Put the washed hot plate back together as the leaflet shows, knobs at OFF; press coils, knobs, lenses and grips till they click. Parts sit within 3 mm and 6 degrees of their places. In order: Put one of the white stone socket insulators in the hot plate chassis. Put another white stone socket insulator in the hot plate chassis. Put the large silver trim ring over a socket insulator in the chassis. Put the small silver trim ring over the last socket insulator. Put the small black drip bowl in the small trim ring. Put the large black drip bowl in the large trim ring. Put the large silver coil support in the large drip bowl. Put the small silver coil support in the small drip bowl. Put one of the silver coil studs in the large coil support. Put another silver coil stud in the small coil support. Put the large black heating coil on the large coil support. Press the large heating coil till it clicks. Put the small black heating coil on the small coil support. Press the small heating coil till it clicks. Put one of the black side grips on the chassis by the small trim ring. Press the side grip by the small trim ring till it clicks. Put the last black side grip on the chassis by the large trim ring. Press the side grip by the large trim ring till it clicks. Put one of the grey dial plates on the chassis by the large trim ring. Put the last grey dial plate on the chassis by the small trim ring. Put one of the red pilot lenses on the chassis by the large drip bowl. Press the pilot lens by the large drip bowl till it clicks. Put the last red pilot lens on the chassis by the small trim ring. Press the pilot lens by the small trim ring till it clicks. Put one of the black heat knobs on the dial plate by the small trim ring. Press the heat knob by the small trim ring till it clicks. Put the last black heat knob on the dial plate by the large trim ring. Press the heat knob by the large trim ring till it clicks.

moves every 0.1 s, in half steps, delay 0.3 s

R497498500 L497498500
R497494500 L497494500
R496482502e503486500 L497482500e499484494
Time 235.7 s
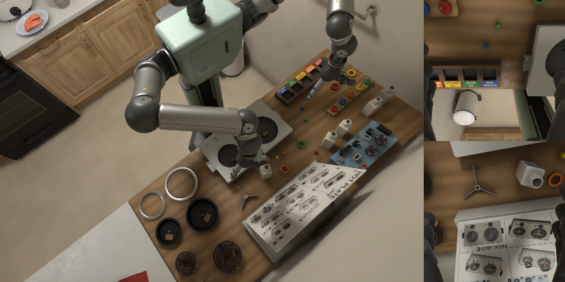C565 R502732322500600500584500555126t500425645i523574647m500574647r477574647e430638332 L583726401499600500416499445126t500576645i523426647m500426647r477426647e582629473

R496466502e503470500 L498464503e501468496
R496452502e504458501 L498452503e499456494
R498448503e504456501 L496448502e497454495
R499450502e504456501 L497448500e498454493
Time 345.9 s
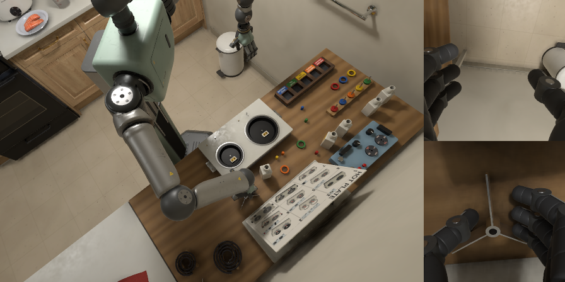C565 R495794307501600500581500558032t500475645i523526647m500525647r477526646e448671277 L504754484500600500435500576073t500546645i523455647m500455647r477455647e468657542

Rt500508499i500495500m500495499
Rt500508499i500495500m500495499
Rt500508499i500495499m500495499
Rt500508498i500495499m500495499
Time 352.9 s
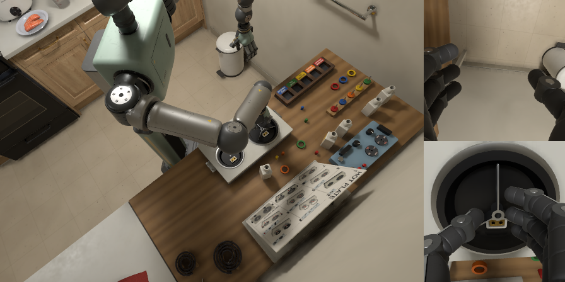C565 R517772386505600504574494567026t500478645i523521646m500521646r477525646e487669323 L504755484500600499435500576073t500546645i523455647m500455647r477455647e468656542

R451502385497476500500e441484410
R451502385497476500500e434486415
R451502388497478500500e429486422
R453502389497478500500
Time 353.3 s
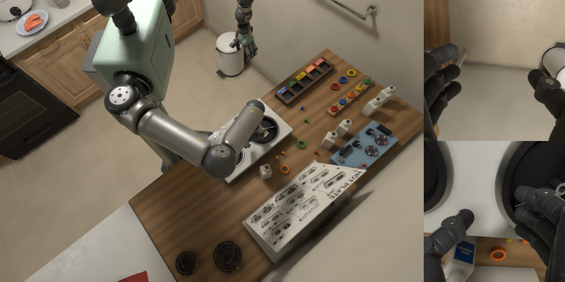C565 R506771359504600504559494580044t500468645i523530646m500530646r477530647e474663298 L504754483500600500435500576073t500546645i523455647m500455647r477455647e468657542

R451502385499476502500
R451502385500476500500
R453502389498476499500
R452502386497476500500e400506449
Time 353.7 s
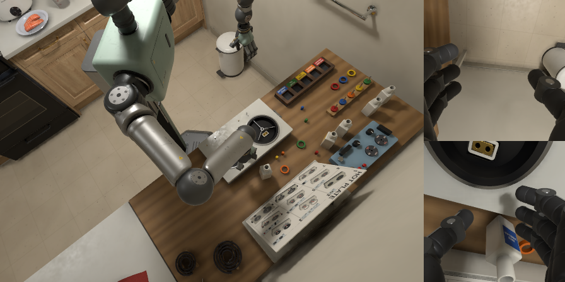C565 R496772334503600503544496590045t500468645i523530646m500530646r477531647e457660281 L504755484500600499435500576073t500546645i523455647m500455647r477455647e468656542

R454502390497476500500e403508459
R452502386497476500500e405498466
R452502386497474500500
R454502390499476502500
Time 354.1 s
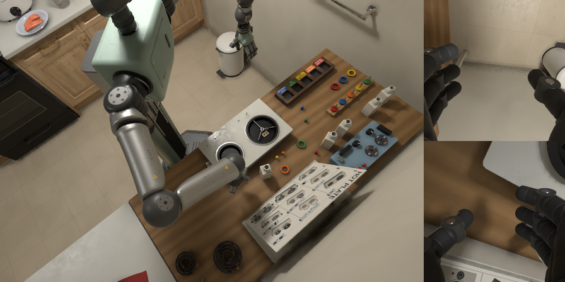C565 R486772310503600503528497596045t500468645i523530646m500530646r477531647e434660269 L504754483500600500435500576073t500546645i523455647m500455647r477455647e468656542

R452502386499476502500
R453500384498476499500
R454500390498476499500
R454502390497476500500
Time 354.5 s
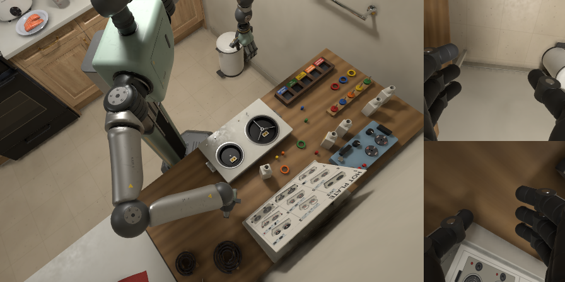C565 R476773285502600502510497599045t500468645i523530646m500530646r477531647e415660265 L504754484500600500435500576073t500546645i523455647m500455647r477455647e468657542

R453502389497476500500
R452502386497474500500
R454502390497474500500
R454500390497476500500
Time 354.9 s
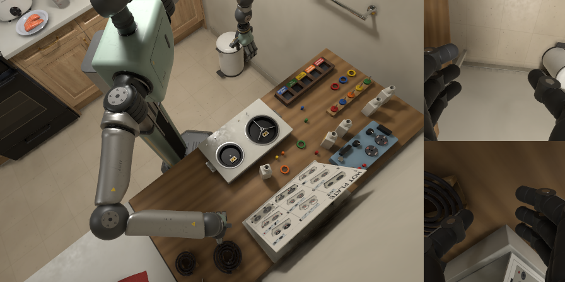C565 R466774260502600502492498600045t500468645i523530646m500530646r477531647e403661265 L504754483500600500435500576073t500546645i523455647m500455647r477455647e468657542

R453500389497476500500
R451500388497476500500
R454500390497476500500
R454502387499476502500
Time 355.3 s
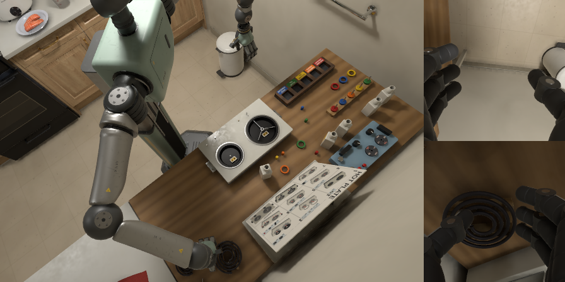C565 R458774238502600501476499597045t500468645i523530646m500530646r477531647e400661265 L504754483500600500435500576073t500546645i523455647m500455647r477455647e468657542

R454508387499476502500
R458516398497478500500
R474536433496484499500
R488554473497490500500
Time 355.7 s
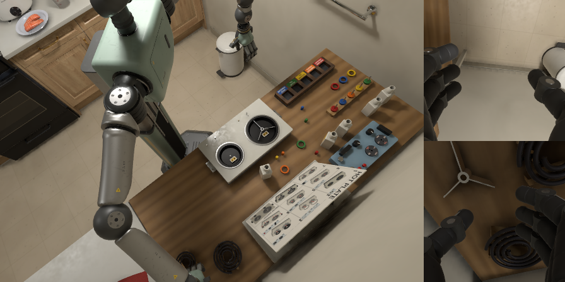C565 R448775214501600502459499591045t500468645i523530646m500530646r477531647e406663265 L504754483500600500435500576073t500546645i523455647m500455647r477455647e468657542

R495540496
R496514502
hold
hold
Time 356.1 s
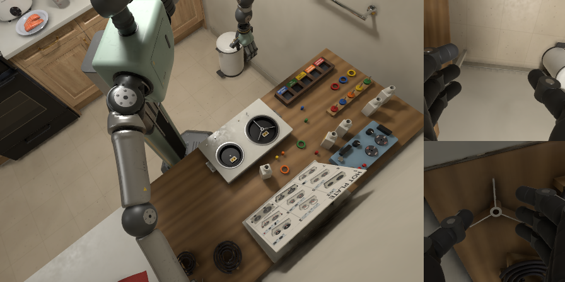C565 R443785202500600501449499586045t500468645i523530646m500530646r477531647e421674268 L504754483500600500435500576073t500546645i523455647m500455647r477455647e468657542

hold
hold
R500496503
hold
hold
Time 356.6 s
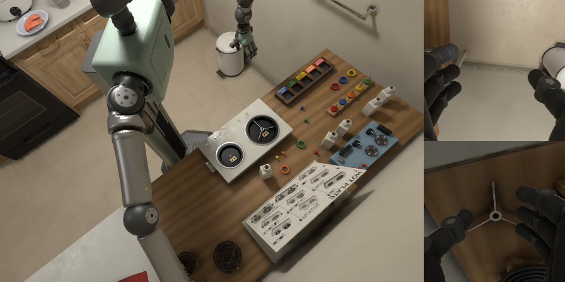C565 R443785202501600500450500586045t500468645i523530646m500530646r477531647e421674268 L504754483500600500435500576073t500546645i523455647m500455647r477455647e468657542

hold
R498514506498500499500
R499530507
R499532507
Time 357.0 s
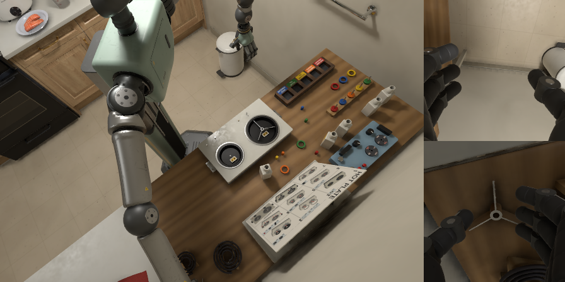C565 R443785202500600500450500586045t500468645i523530646m500530646r477531647e421674267 L504754483500600500435500576073t500546645i523455647m500455647r477455647e468657542

R500522503
R499518502
R496516502
R498508503
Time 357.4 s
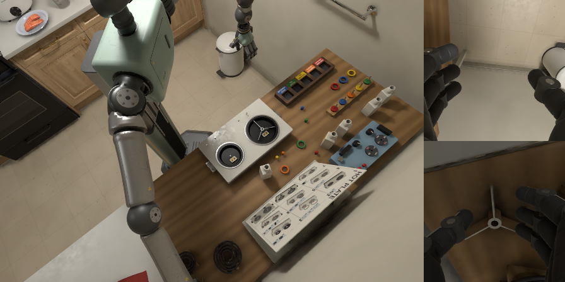C565 R444791203501600500450500586045t500468645i523530646m500530646r477531647e423679269 L504754483500600500435500576073t500546645i523455647m500455647r477455647e468657542

hold
hold
Rt500508500i500496501m500496501r500496500
hold
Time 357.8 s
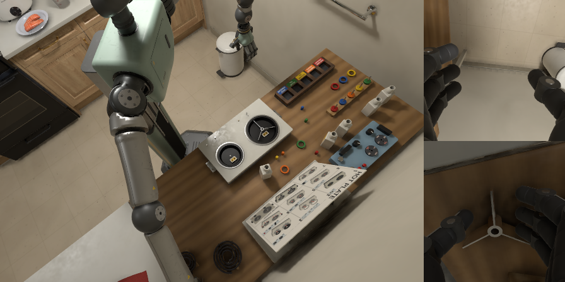C565 R443794203501600500450501586045t500468645i523530646m500530646r477531647e423682270 L504754483500600500435500576073t500546645i523455647m500455647r477455647e468657542

Rt500508500m500496500r500496500
Rt500508500i500495500m500495500r500496500
Rt500508500i500495500m500495500r500496501
Rt500508499i500495500m500495500r500496500
Rt500508499i500495500m500495500r500496500
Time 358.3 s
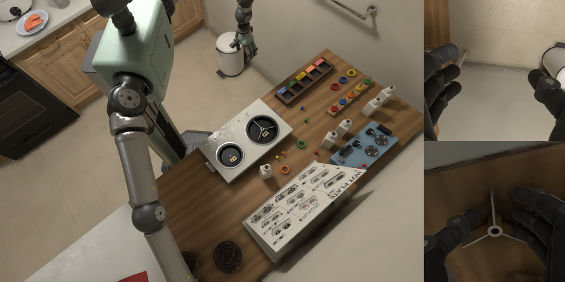C565 R443794203501600500450501586032t500476645i523526647m500526647r477526647e423682270 L504754483500600500435500576073t500546645i523455647m500455647r477455647e468657542

Rt500509498i500494499m500494499
Rt500508498i500494499m500494499
Rt500508498i500494499m500494499
Rt500508498i500495499m500495499
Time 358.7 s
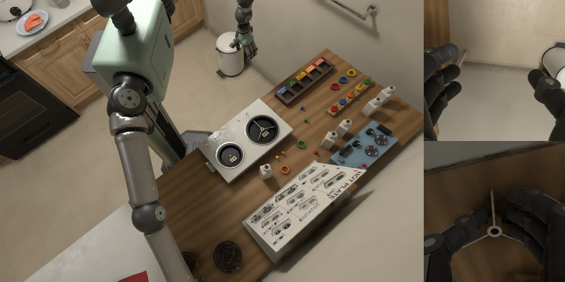C565 R443794203501600500450501586016t500486644i523520647m500520647r477522647e423682270 L504754483500600500435500576073t500546645i523455647m500455647r477455647e468657542

Rt500507498i500495499m500495499
Rt500505499i500495499m500495499
Rt500506499i500495499m500495499
Rt500507499i500495499m500495499
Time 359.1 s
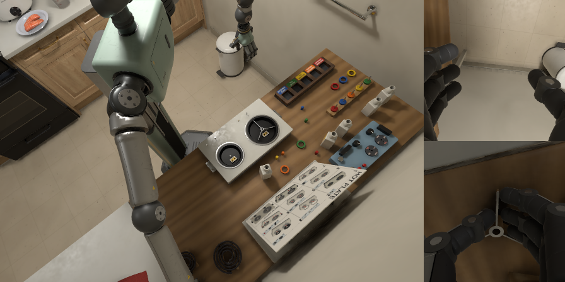C565 R443794203501600500450501586002t500494642i523514646m500513646r477521647e423682270 L504754483500600500435500576073t500546645i523455647m500455647r477455647e468657542

Rm500495498r500500499
Rt500507498r500499499
Rt500507497
R498484503t500507496r500497499
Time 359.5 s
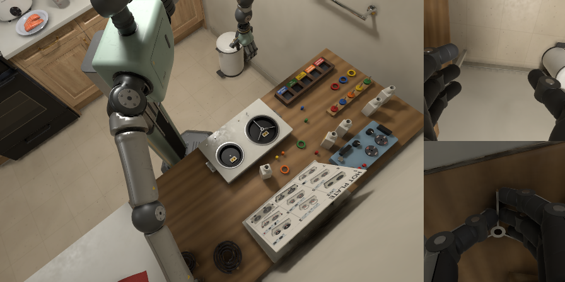C565 R443794203501600500450501586000t500496643i523512646m500511646r477522647e423682270 L504754483500600500435500576073t500546645i523455647m500455647r477455647e468657542

R498462503
R501430508497506500500
R507406526500514500500
R518416558502522501500
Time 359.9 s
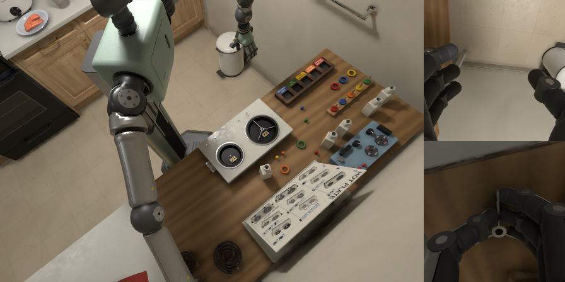C565 R443790203501600500450501586000t500496643i523513646m500512646r477523647e422677268 L504754483500600500435500576073t500546645i523455647m500455647r477455647e468657542

R533452594502526501500
R543480613500528500500
R548490620501530498500
R548494617503530500500
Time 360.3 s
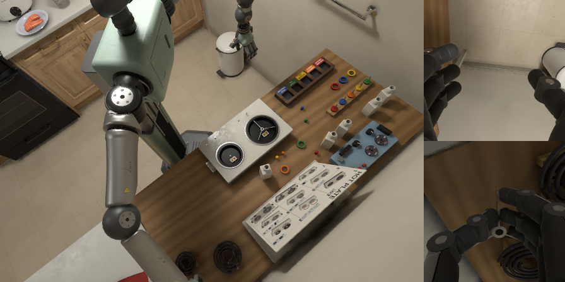C565 R447775214500600499463501593000t500496643i523513646m500512646r477523647e407663265 L504754483500600500435500576073t500546645i523455647m500455647r477455647e468657542

R547494618503530500500
R544492619500530500500
R541492619500532500500
R537494618503532500500
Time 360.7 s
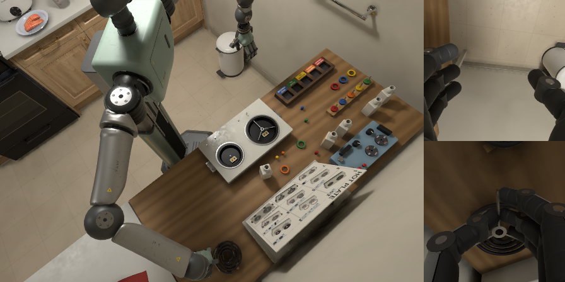C565 R458774239500600499485501599000t500496643i523513646m500512646r477523647e400661265 L504754483500600500435500576073t500546645i523455647m500455647r477455647e468657542

R534494621503530500500
R530494620501530498500
R523494620501530498500
R518494626503532500500
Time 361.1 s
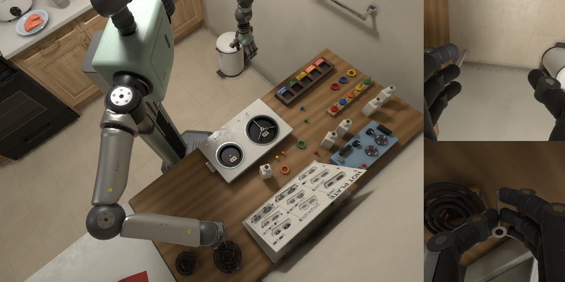C565 R467773265500600499508501600000t500496643i523513646m500512646r477523647e404661265 L504754483500600500435500576073t500546645i523455647m500455647r477455647e468657542

R515494624502532501500e562504503
R512494624502530501500
R511492625500530500500
R506496625500532500500
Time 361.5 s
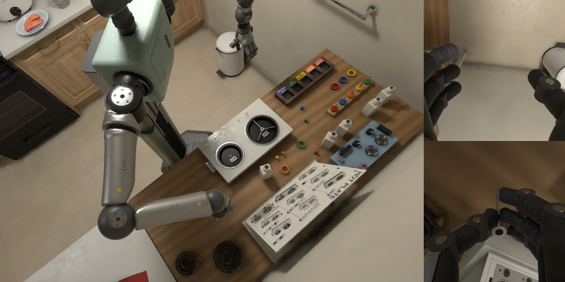C565 R471772291500600500530500595000t500496643i523513646m500512646r477523647e413663265 L504754483500600500435500576073t500546645i523455647m500455647r477455647e468657542

R509494624501532498500
R509494624503532500500
R509494621502530501500e609518545
R509496624502530501500e617518559
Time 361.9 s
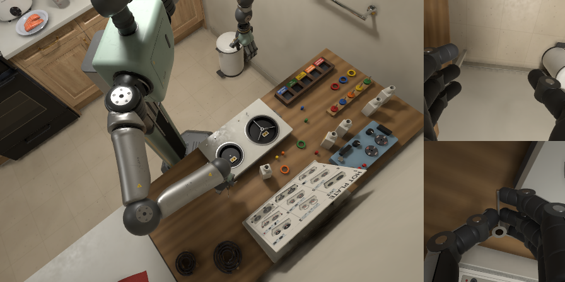C565 R474771318501600500551500586000t500496643i523513646m500512646r477523647e430666269 L504754484500600500435500576073t500546645i523455647m500455647r477455647e468657542

R509496621500530500500e614522572
R508508600501528498500e589526568
R504526569501522498500
R500528536502512501500
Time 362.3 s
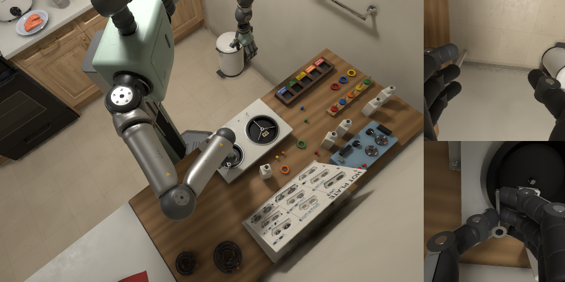C565 R476770345500600500568500573000t500496643i523513646m500512646r477523647e454670281 L504754484500600500435500576073t500546645i523455647m500455647r477455647e468657542

hold
R498502499501502498500
hold
hold
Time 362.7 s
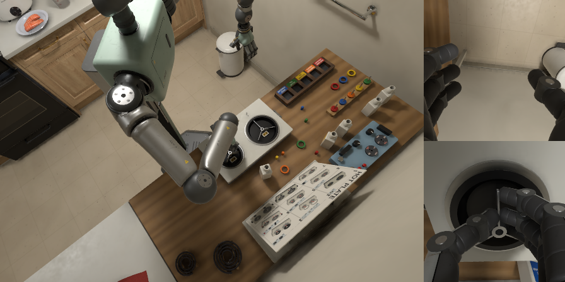C565 R477775355500600501576500566000t500496643i523513646m500512646r477523647e463675288 L504755484500600500435500576073t500546645i523455647m500455647r477455647e468657542

R497504498504500498500
R497514495511502496500
R495516493511502496500
R497508495
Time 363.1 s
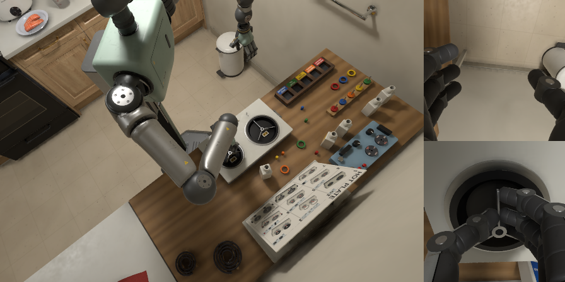C565 R477775355501600502576498565000t500496643i523513646m500512646r477523647e461675287 L504755484500600500435500576073t500546645i523455647m500455647r477455647e468657542

hold
hold
hold
R499504502
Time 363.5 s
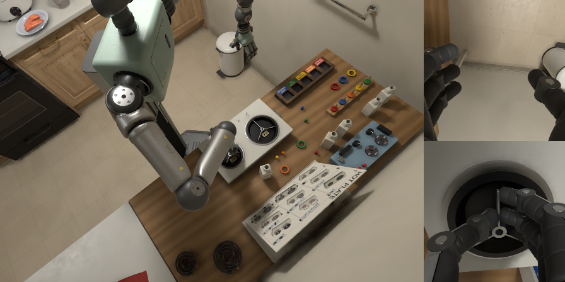C565 R477777354503600507577494564000t500496643i523513646m500512646r477523647e457677284 L504754483500600500435500576073t500546645i523455647m500455647r477455647e468657542

R497510500503500500500
R497514500
R497514500
R497508500
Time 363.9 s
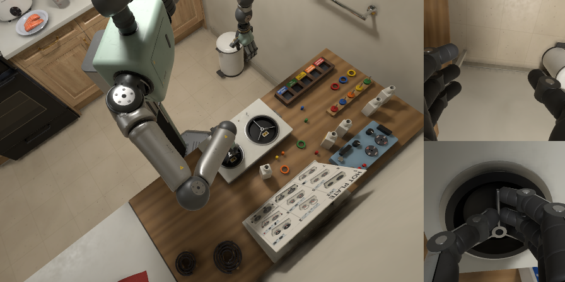C565 R477779355503600507576493564000t500496643i523513646m500512646r477523647e457677284 L504755484500600500435500576073t500546645i523455647m500455647r477455647e468657542

R497504500
hold
hold
hold
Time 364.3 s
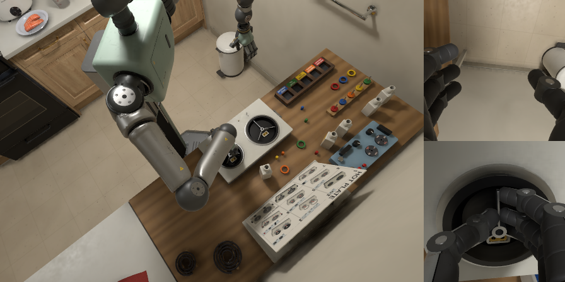C565 R477781355503600508577493564000t500496643i523513646m500512646r477523647e456679284 L504754484500600500435500576073t500546645i523455647m500455647r477455647e468657542

hold
R497500498
hold
R497500498
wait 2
Rt500493501i500502500m500504500r500505500
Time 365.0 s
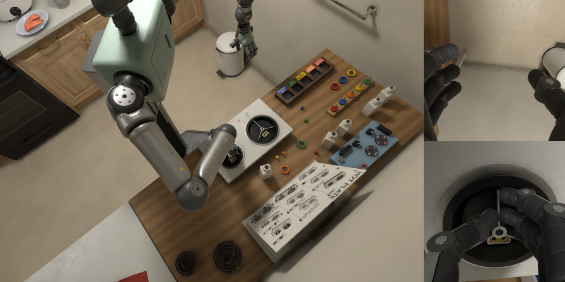C565 R477781354503600508577493564000t500497643i523513646m500512646r477523647e456679284 L504754484500600500435500576073t500546645i523455647m500455647r477455647e468657542

Rt500494500i500504500m500503499r500504500
Rr500504500
Rt500493501i500501500m500502500r500505500
Rt500493502m500501501r500505500
Rt500494502i500499500m500500501r500505500
Rm500499501
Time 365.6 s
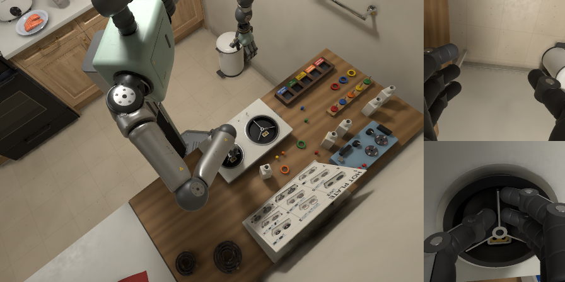C565 R477781354503600508577493564005t500491643i523516646m500514645r477527647e456679284 L504754484500600500435500576073t500546645i523455647m500455647r477455647e468657542

hold
Rt500498500
hold
Rt500499500
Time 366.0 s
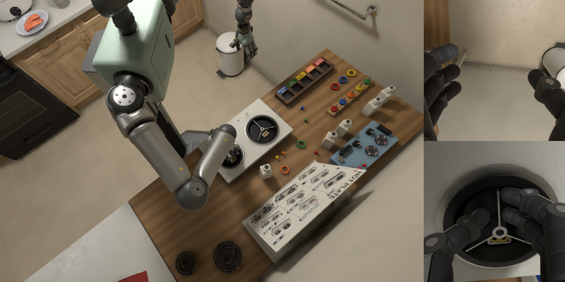C565 R477781354503600508577493564012t500485645i523515646m500515646r477532647e456679284 L504754484500600500435500576073t500546645i523455647m500455647r477455647e468657542

hold
R498494499t500495500i500505500m500506500r500488500
R498466499t500491500i500508500m500509500r500491500
R502438494
R522432469497496498500i500505500
R544442441495492496500
R559452422494490495500e471454472
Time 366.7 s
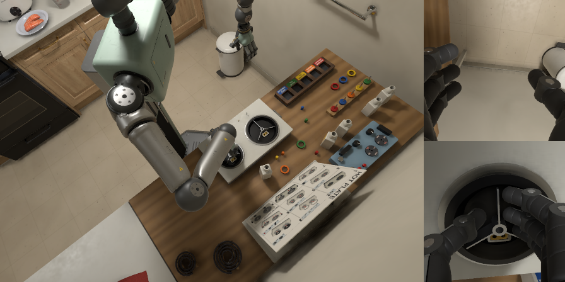C565 R477778354503600508577493564021t500480645i523519646m500519646r477525647e456677283 L504754484500600500435500576073t500546645i523455647m500455647r477455647e468657542

R564460415494490495500e473462479
R566462417494490495500e473468479
R566462417495490493500e477470484
R568460414493490492500
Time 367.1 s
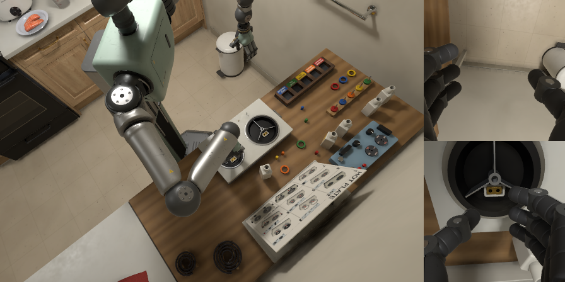C565 R486765343505600505573493568030t500475645i523523646m500523646r477524647e451668278 L504754484500600499435500576073t500546645i523455647m500455647r477455647e468657542

R567460415492490494500
R566462417492490494500
R562466421494490495500
R547490440495492496500
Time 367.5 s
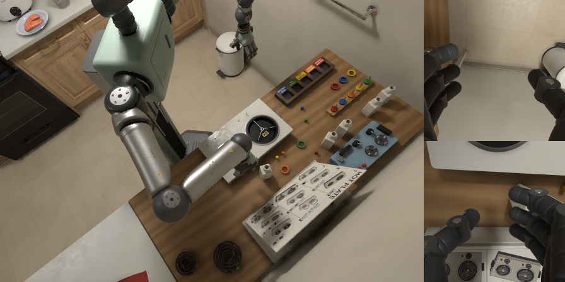C565 R502756323510600501567493574031t500475645i523524646m500523646r477524647e445660274 L504754484500600500435500576073t500546645i523455647m500455647r477455647e468657542

R527516465495496496500
R511518483
R501506496
hold
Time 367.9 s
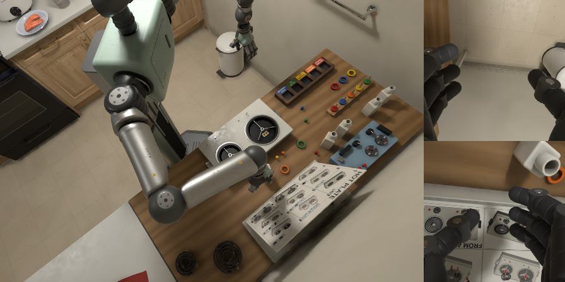C565 R514752308513599498562494578031t500475645i523524646m500523646r477524647e445659274 L504754484500600500435500576073t500546645i523455647m500455647r477455647e468657542

hold
hold
hold
B502502500
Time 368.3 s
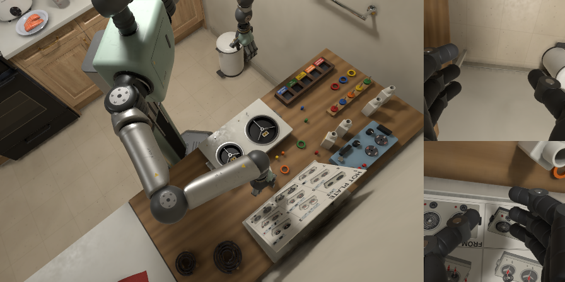C565 R515754307513599497561494579031t500475645i523524646m500523646r477524647e445660274 L504754484500600500435500576073t500546645i523455647m500455647r477455647e468657542

B508506500
B518512501
B527518501
B535524501
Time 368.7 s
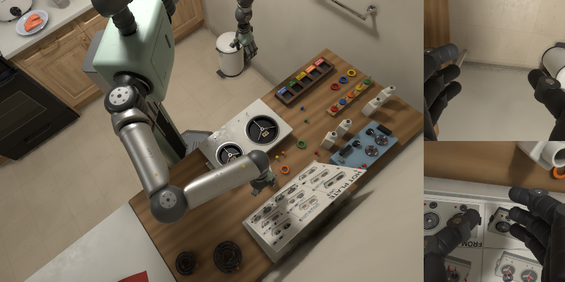C565 R516754307514599497562494579031t500475645i523524646m500523646r477524647e446660275 L505754484500600500435500576073t500546645i523455647m500455647r477455647e469657543

B542528501
B547531502
B550534502
B551535502
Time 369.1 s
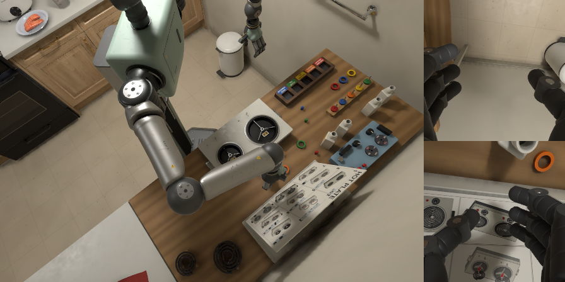C565 R532754315514599497561494579031t500475645i523524646m500523646r477524647e463660283 L520754492500600500435500576073t500546645i523455647m500455647r477455647e484657550

B552535502
B551534502
B547532502
B543529502
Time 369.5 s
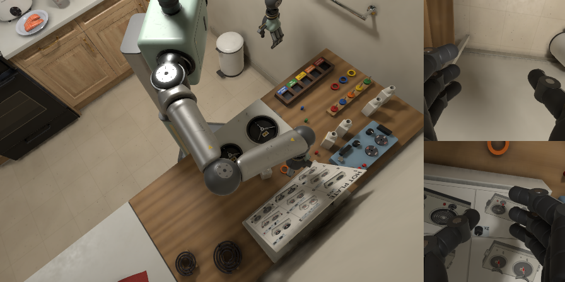C565 R554754326514599497561494579031t500475645i523524646m500523646r477524647e480660292 L541754503500600500434500575073t500546645i523455647m500455647r477455647e501657560

B535524501
B528519501
B519513501
B511507501
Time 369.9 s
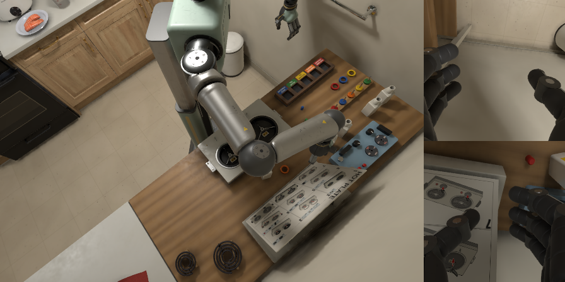C565 R578754340513599497560494579031t500475645i523524646m500523646r477524647e507660305 L564755516499600499434500575073t500546645i523455647m500455647r477455647e526657574

hold
hold
hold
R500500500
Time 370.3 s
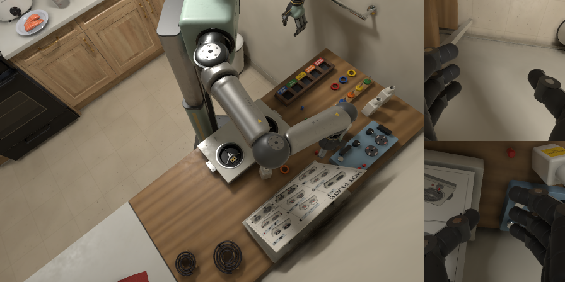C565 R584754343513599497560494580031t500475645i523524646m500523646r477524647e513660308 L569755519500600499434500575073t500546645i523455647m500455647r477455647e532657577

hold
hold
hold
hold
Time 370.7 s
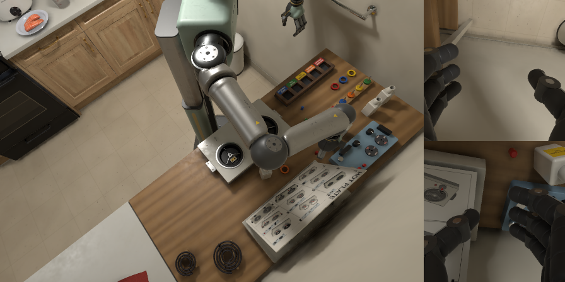C565 R583754342514599497560494580031t500475645i523524646m500523646r477524647e513660308 L569754519500600500434500575073t500546645i523455647m500455647r477455647e532657577

hold
R525498517
R558502533
R587518525
